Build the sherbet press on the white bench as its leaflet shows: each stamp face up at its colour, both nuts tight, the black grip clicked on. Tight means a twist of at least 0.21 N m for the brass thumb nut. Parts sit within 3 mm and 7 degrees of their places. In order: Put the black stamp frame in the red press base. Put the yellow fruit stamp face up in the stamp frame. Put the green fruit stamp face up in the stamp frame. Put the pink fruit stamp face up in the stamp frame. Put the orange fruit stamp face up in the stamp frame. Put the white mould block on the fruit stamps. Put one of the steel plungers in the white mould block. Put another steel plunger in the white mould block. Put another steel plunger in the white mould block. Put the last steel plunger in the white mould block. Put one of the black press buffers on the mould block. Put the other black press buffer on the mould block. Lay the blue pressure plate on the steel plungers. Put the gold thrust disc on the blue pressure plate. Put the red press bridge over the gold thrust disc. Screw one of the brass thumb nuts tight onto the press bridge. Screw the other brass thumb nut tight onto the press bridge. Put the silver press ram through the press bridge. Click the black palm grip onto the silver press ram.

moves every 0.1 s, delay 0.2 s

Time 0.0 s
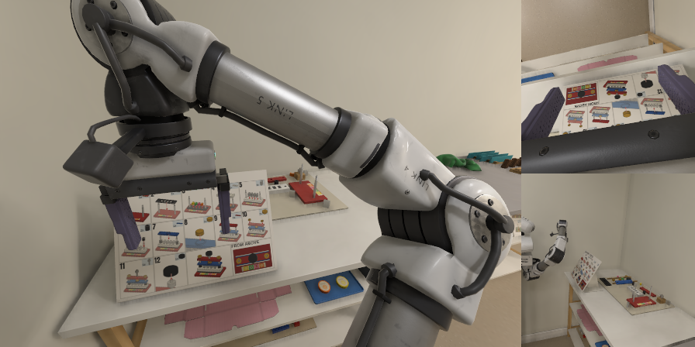C524 R471549299500600500403500477110e549535291 E486524

hold
R500499500
R500495500e500495500
R500489500e500489500
R500484500e500483500
R500480500e500480500
R500476500e499478500
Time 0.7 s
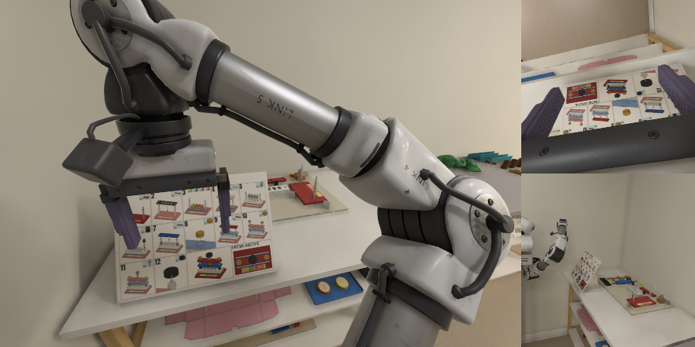C524 R471549299501600500403500477110e549534291 E486524

R500474500e498477500
R500477500e499478500
R500480500e500479500
R500480500e500480500
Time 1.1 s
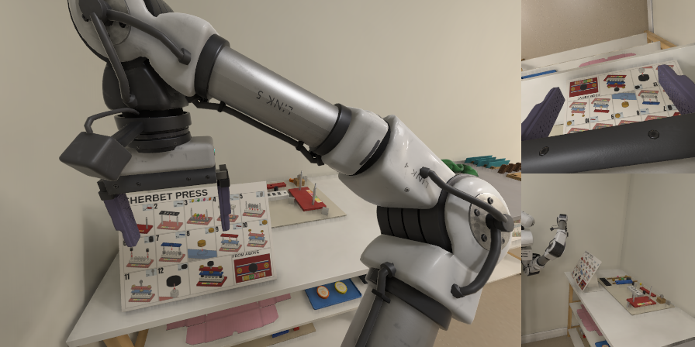C524 R471547299501600500403501477110e549533291 E486524

R500479500e500480500
R500480500e500480500
R500480500e500480500
R500481500e500480500
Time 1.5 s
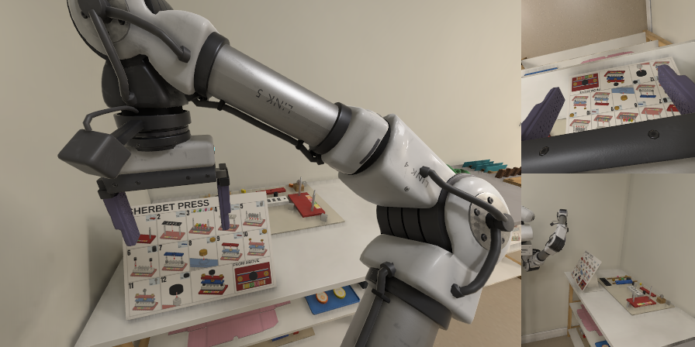C524 R471547299501600500403500477110e549533291 E486524

R500480500e500480500
R500480500e500480500
R500480500e500480500
R500480500e500480500
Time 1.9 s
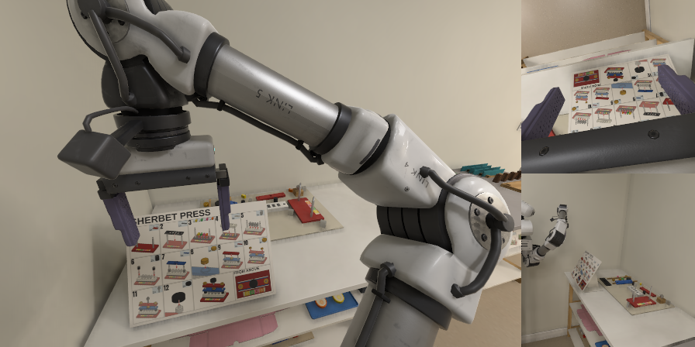C524 R471547299501600500403500477110e549533291 E486524

R500480500e500480500
R500481500e500480500
R500481500e500480500
R500480500e500480500
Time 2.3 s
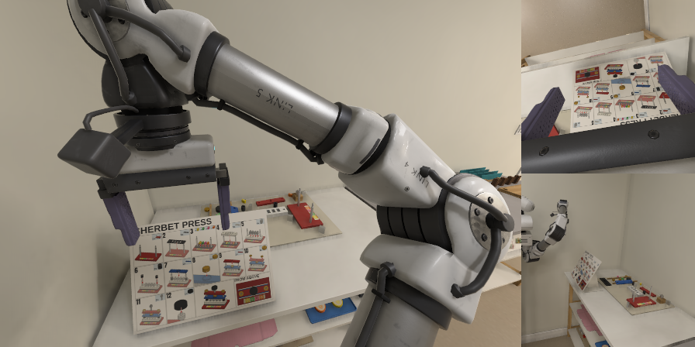C524 R471547299501600500403500477110e549533291 E486524

R500480500e500480500
R500480500e500480500
R500484500e501481501
R500489500e502485501
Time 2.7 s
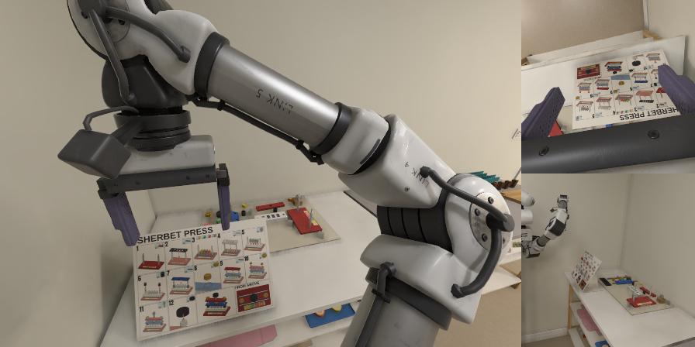C524 R471547299501600500403501477110e549533291 E486524

R500494500e501491500
hold
hold
hold
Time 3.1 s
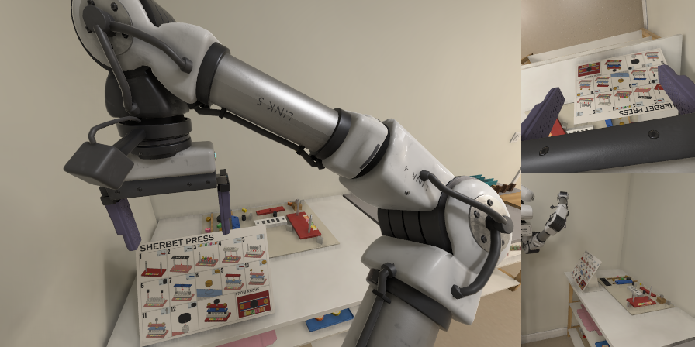C524 R471549299501600500403500477110e549535291 E486524

B503497500
B507492500
B513487499
B518482499
B523477499
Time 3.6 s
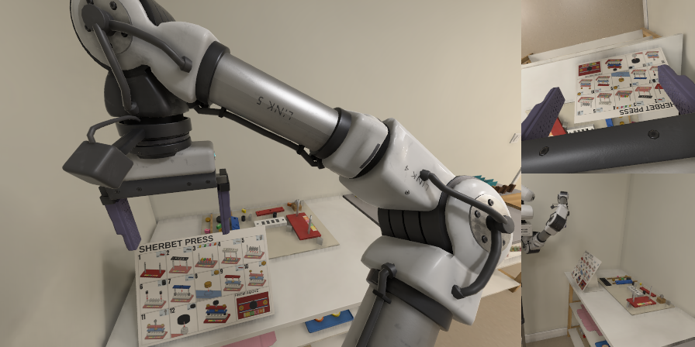C524 R471549299501600500403501477110e550535293 E486524

B528472499
B532468498
B535465498
B537462498
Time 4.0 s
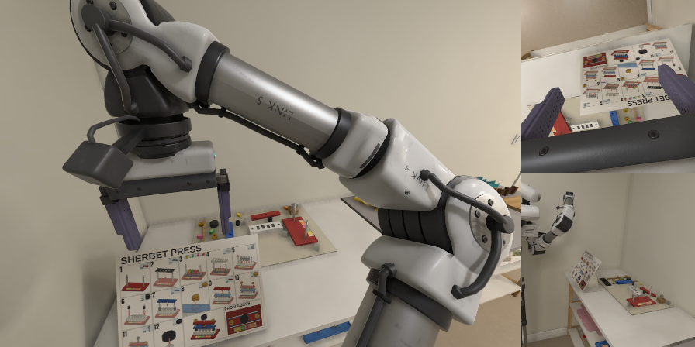C524 R471549299501600500403501477110e551535294 E486524

B539460498
B540459498
B541458498
B541458498
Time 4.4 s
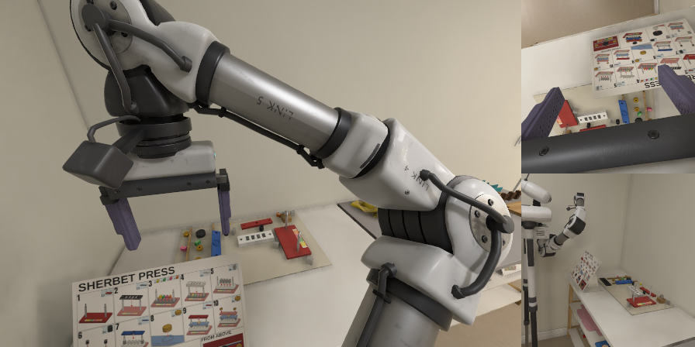C524 R471549299501600500403501477110e551535294 E486524

B541459498
B540460498
B537462498
B534465499
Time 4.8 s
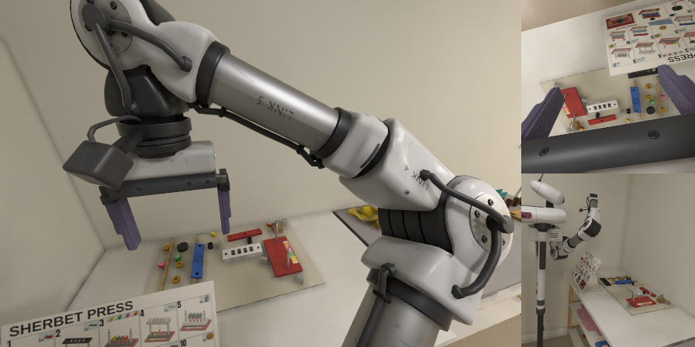C524 R471549299501600500403500477110e551535294 E486524

B531469499
B527473499
B522477499
B518482499
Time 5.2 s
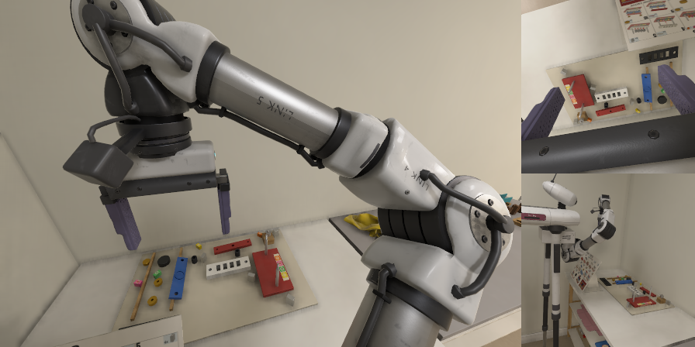C525 R471549299500600500403500477110e550535293 E486524

B513487499
B508492499
hold
hold
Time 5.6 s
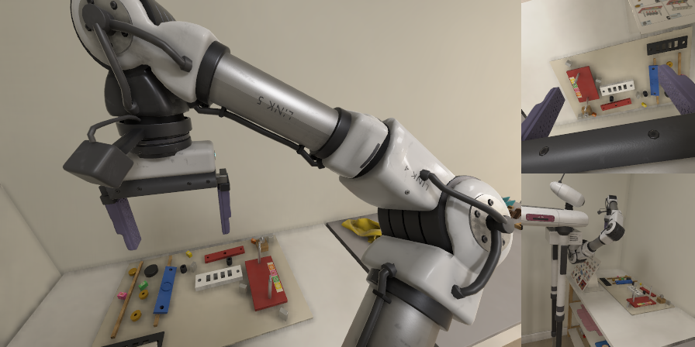C525 R471549299500600500403500477110e549535291 E486524

hold
hold
hold
E504504
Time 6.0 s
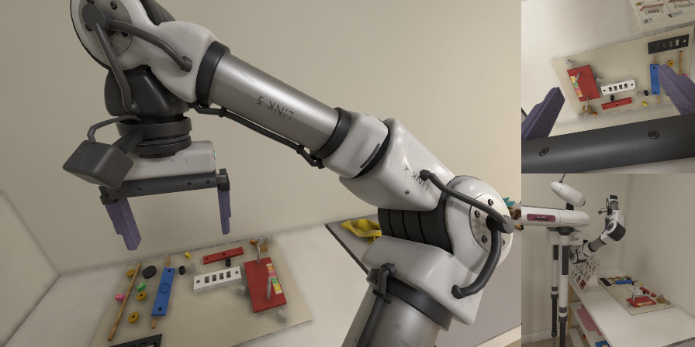C524 R471549299501600500403501477110e549535292 E486524

E520524
E544553
E565580
E573590
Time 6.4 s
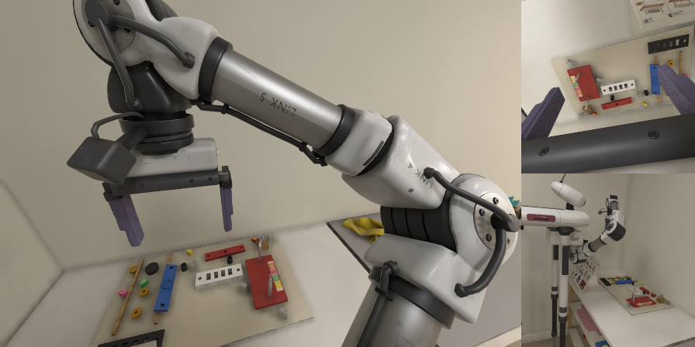C527 R474548300501600500402501481110e552534289 E488527

E563577
hold
hold
hold
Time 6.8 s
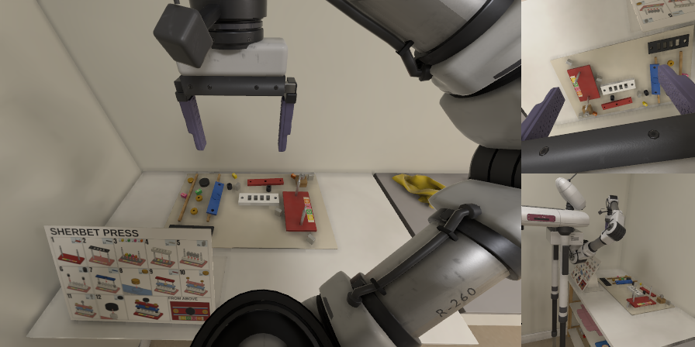C548 R496540306501600500400501509110e567526275 E505547

hold
hold
hold
hold
R498507513
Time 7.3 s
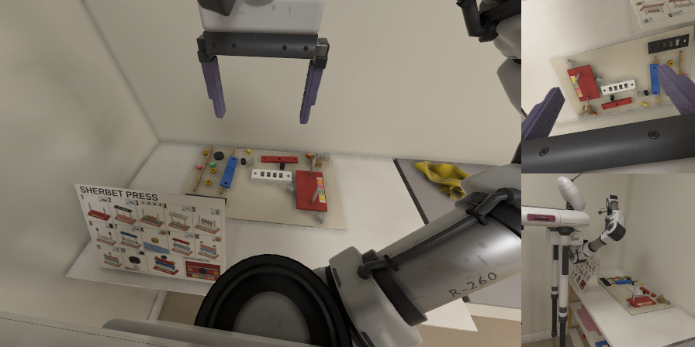C550 R499539307500600500401501513110e569525272 E507550

R495516526
R490524535
R485529540500502500500e491501521
R482532539500506500500e489506528
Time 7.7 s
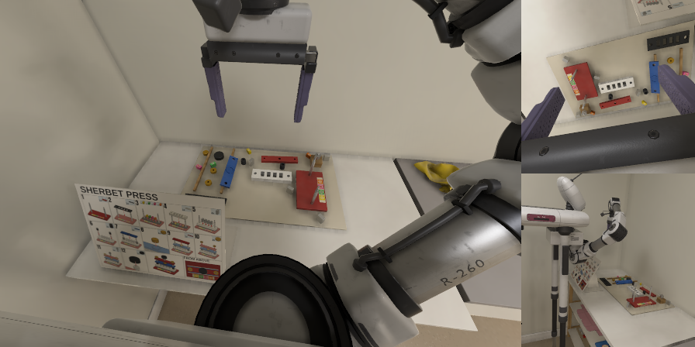C550 R496545316501600499401501513110e568526279 E507550

R479534536501511500500e489511533
R477535532501515500500e489515534
R476534527501517500500e488514531
R477531522501519501500e488512526
